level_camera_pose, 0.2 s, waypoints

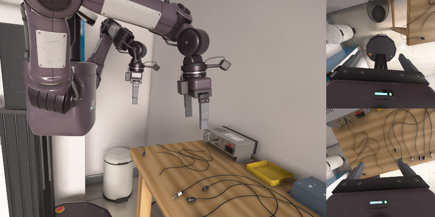R 107 142 519, 17 98 6, 23 2 -97, 99. L -113 159 820, 0 100 0, 16 0 -99, 110. Base. Camera 322, 2 23 97, 100 -9 0
R527536380517598506523502403099 L472540455500600500516500401110 B500500500

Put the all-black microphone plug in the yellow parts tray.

R531538389530595512530502405059
